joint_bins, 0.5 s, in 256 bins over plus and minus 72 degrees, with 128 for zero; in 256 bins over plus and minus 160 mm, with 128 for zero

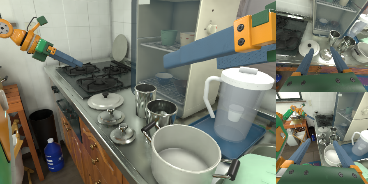R joints 57 66 -20 100 -48 83 -34, 356 -133 1210, 17 90 -41, 97 -23 -10, 80. L joints -43 47 73 127 -94 68 7, 342 377 1087, 83 -9 -56, 7 -96 26, 58. Torso joints 849. Camera 159 -257 1265, 55 72 -42, 80 -59 2

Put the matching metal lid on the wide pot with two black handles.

128 128 128 128 128 128 128 255 150 138 62 105 62 91 154 185 128
